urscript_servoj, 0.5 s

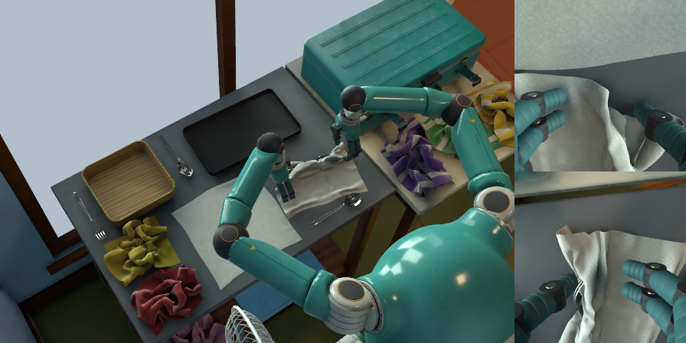R joints 107 53 -63 92 91 -98 -117, 544 -118 852, -3 0 -100, -100 1 3, 40, tips 0 -29 145, 12 28 147, -12 27 147. L joints 102 52 -65 88 -87 86 49, 554 96 800, -7 -17 -98, 99 -15 -5, 62, tips 0 40 146, 12 -39 146, -12 -39 147. Torso joints 356. Base. Camera -211 707 2466, 43 -29 -85, -53 -85 2
servoj([1.8707, 0.9245, -1.0982, 1.6003, 1.5828, -1.7128, -2.0359]) # right
rq_move(174) # right
set_thumb([0.000, -0.029, 0.145]) # right
set_index([0.012, 0.028, 0.147]) # right
set_middle([-0.012, 0.027, 0.147]) # right
servoj([1.7779, 0.9125, -1.1265, 1.5301, -1.5159, 1.5050, 0.8485]) # left
rq_move(130) # left
set_thumb([0.000, 0.040, 0.146]) # left
set_index([0.012, -0.039, 0.146]) # left
set_middle([-0.012, -0.039, 0.147]) # left
set_torso([0.356])
set_base([0.000, 0.000, 0.0000])

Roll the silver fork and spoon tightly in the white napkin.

servoj([1.8773, 0.9002, -1.1271, 1.5855, 1.5585, -1.7363, -2.0120]) # right
rq_move(173) # right
set_thumb([0.000, -0.030, 0.145]) # right
set_middle([-0.012, 0.028, 0.147]) # right
servoj([1.8040, 0.9169, -1.1144, 1.5248, -1.4960, 1.5331, 0.8504]) # left
rq_move(126) # left
set_thumb([0.000, 0.041, 0.146]) # left
set_index([0.012, -0.040, 0.146]) # left
set_middle([-0.012, -0.040, 0.147]) # left
